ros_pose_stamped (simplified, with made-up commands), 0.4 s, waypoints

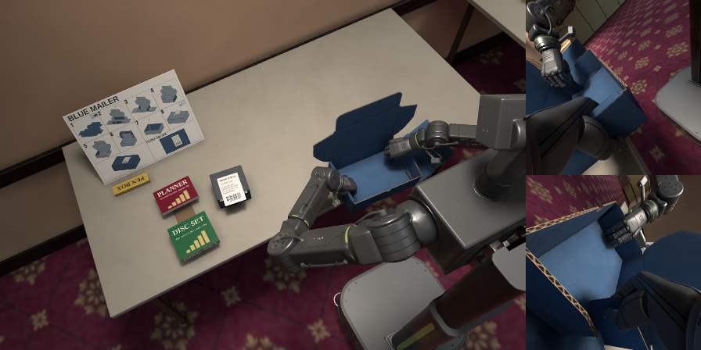R 428 -126 805, 33 -8 -94, 26 97 1, 0, tips 13 35 103, 17 45 106, 5 43 104, -10 40 101, -23 40 92. L 376 103 780, 0 9 -100, 4 99 9, 11, tips 13 -30 103, 18 -54 105, 4 -55 104, -10 -72 102, -23 -75 92. Base. Camera -138 546 2112, 48 -15 -87, -43 -90 -9
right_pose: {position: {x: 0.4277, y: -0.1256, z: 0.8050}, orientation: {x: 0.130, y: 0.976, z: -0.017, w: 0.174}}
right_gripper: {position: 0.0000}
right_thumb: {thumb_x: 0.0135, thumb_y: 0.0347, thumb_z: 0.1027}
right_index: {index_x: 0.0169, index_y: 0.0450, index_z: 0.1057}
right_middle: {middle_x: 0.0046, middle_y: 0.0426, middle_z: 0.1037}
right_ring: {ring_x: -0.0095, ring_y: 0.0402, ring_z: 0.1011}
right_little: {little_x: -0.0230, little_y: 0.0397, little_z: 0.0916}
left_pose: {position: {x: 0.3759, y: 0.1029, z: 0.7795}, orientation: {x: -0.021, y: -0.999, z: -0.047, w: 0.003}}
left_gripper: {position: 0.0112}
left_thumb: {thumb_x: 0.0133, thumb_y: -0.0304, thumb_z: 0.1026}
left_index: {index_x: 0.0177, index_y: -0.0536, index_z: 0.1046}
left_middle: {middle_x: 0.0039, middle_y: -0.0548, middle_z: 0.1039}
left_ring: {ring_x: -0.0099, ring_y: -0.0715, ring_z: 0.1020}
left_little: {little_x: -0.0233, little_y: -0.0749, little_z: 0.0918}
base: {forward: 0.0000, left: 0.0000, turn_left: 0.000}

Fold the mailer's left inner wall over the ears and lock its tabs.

right_pose: {position: {x: 0.4275, y: -0.1253, z: 0.8040}, orientation: {x: 0.129, y: 0.976, z: -0.017, w: 0.172}}
right_thumb: {thumb_x: 0.0171, thumb_y: 0.0646, thumb_z: 0.0847}
right_index: {index_x: 0.0158, index_y: 0.0245, index_z: 0.0955}
right_middle: {middle_x: 0.0036, middle_y: 0.0361, middle_z: 0.1000}
right_ring: {ring_x: -0.0097, ring_y: 0.0384, ring_z: 0.0999}
right_little: {little_x: -0.0230, little_y: 0.0395, little_z: 0.0915}
left_pose: {position: {x: 0.3785, y: 0.1063, z: 0.7796}, orientation: {x: -0.025, y: -0.999, z: -0.042, w: 0.004}}
left_gripper: {position: 0.0152}
left_thumb: {thumb_x: 0.0133, thumb_y: -0.0284, thumb_z: 0.1026}
left_index: {index_x: 0.0177, index_y: -0.0556, index_z: 0.1046}
left_middle: {middle_x: 0.0039, middle_y: -0.0566, middle_z: 0.1036}
left_ring: {ring_x: -0.0099, ring_y: -0.0718, ring_z: 0.1020}
left_little: {little_x: -0.0243, little_y: -0.0750, little_z: 0.0917}
base: {forward: 0.0000, left: -0.0001, turn_left: 0.000}
